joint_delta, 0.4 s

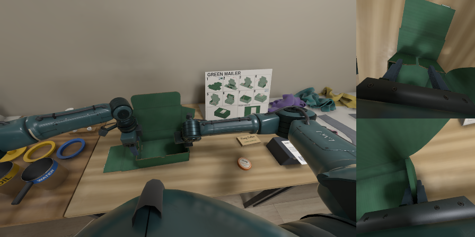R joints 70 36 -96 111 41 -77 -95, 466 -111 39, 45 -1 -89, -2 -100 0, 9. L joints 80 34 -92 101 80 -84 -23, 445 116 84, 0 0 -100, 100 0 0, 67. Torso joints 402. Base. Head -10 43. Camera 109 -15 535, 72 -13 -68, -18 -98 0

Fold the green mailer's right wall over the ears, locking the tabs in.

R478488488467483524498498 L493498494494495505497501 T499 B500500500 E501500
